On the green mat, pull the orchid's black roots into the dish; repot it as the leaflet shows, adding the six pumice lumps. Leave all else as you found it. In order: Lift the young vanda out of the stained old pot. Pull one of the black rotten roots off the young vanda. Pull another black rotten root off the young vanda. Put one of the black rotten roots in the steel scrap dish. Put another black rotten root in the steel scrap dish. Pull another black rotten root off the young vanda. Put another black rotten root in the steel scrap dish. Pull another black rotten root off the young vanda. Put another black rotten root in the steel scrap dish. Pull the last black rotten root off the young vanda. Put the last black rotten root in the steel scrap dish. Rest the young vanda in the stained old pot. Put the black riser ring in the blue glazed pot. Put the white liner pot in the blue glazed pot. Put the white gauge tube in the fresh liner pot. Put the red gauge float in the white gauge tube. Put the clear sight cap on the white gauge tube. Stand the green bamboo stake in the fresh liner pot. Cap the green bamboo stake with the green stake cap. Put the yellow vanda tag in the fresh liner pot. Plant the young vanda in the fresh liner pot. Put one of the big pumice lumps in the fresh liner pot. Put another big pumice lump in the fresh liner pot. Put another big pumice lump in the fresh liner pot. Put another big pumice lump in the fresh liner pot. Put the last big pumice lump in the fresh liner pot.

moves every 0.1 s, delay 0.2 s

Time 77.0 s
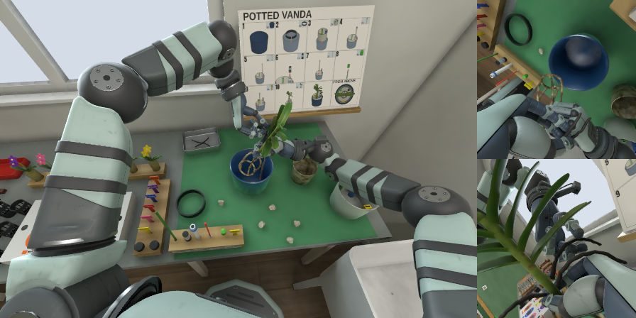C551 R513600336421496439440490579000t510533604i515538604m505538553r491537547e591582285 L519592351590542486543425550003t513470605i520455606m505454606r492466555e453542316 E515551

Lt506461474i494519488m498519486r500500497
Lt510453459i493525482m498524480
Rt507516495i502486493 Lt509460464m499520484
Rt507518493i503484491 Li494522486m498520485r500500498
Rt507521492i503482490 Lt509465467i494521486r500500498
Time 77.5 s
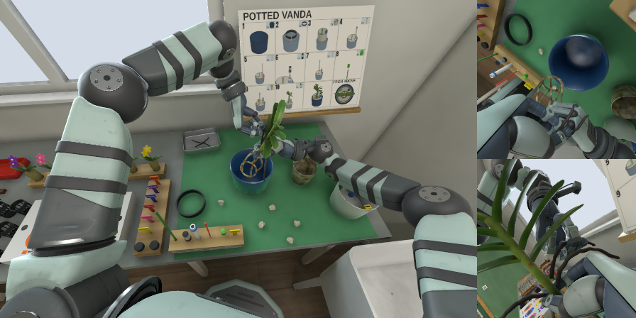C551 R513600336421496439440490579000t510533604i515538604m505538553r491537547e591582285 L519592351590542486543425550000t513458600i519461603m505460602r492466553e453542316 E515551

Rt508522491 Lt509464467r500500498
Li493523485m498520485r500500498
L499498499r500500498
L498494502r500499498
L497489504r500499498
